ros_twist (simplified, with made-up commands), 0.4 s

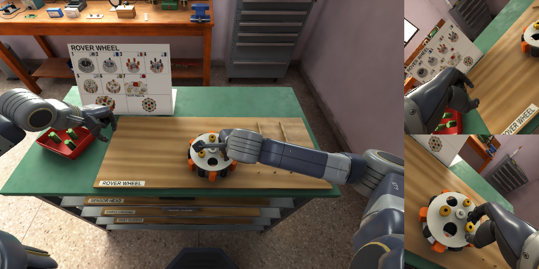R 451 -75 94, 0 -1 -100, 100 2 0, 26, tips 12 26 124, 25 67 125, 6 67 125, -10 42 56, -22 42 51. L 474 297 173, 0 0 -100, -96 26 0, 17, tips 15 -25 124, 15 -69 126, 6 -43 74, -10 -40 66, -21 -39 59. Base. Head 0 52. Camera 108 2 637, 61 0 -79, 0 -100 0

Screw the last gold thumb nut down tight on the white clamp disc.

right_twist: {linear: {x: -0.002, y: -0.001, z: 0.001}, angular: {x: 0.01, y: 0.00, z: 0.69}}
right_gripper: {position: 0.006}
right_thumb: {thumb_x: 0.006, thumb_y: 0.013, thumb_z: 0.000}
right_index: {index_x: -0.002, index_y: -0.014, index_z: 0.000}
right_middle: {middle_x: 0.000, middle_y: -0.012, middle_z: 0.002}
right_ring: {ring_x: 0.001, ring_y: -0.006, ring_z: 0.025}
right_little: {little_x: 0.002, little_y: -0.008, little_z: 0.023}
left_twist: {linear: {x: 0.000, y: -0.002, z: 0.001}, angular: {x: 0.00, y: 0.00, z: 0.00}}
left_gripper: {position: 0.017}
left_thumb: {thumb_x: 0.000, thumb_y: 0.000, thumb_z: 0.000}
left_index: {index_x: 0.000, index_y: 0.000, index_z: 0.000}
left_middle: {middle_x: 0.000, middle_y: 0.000, middle_z: 0.000}
left_ring: {ring_x: 0.000, ring_y: 0.000, ring_z: 0.000}
left_little: {little_x: 0.000, little_y: 0.000, little_z: 0.000}
cmd_vel: {linear: {x: 0.000, y: 0.000}, angular: {z: 0.000}}
head: {pan: 0.00, tilt: 0.00}
